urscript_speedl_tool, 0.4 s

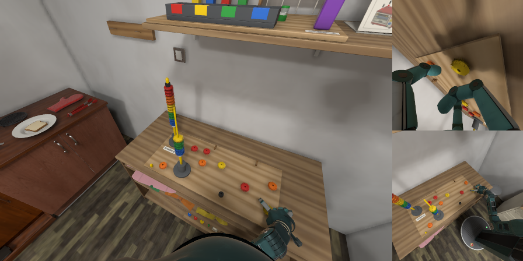R 360 775 229, 16 78 61, -97 24 -6, 64, tips 0 -44 144, -19 -11 99, -49 28 153. Base. Head 23 45. Camera 831, 0 70 71, 100 0 0

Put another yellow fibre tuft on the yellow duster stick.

speedl(in_tool([0.017, -0.005, 0.011, 0.00, 0.00, 0.02]), a=5)
rq_move(143)
set_thumb([0.000, 0.000, 0.000])
set_index([0.000, 0.000, 0.000])
set_middle([0.000, 0.000, 0.000])
set_base([0.000, 0.000, 0.000])
set_head([0.00, 0.00])
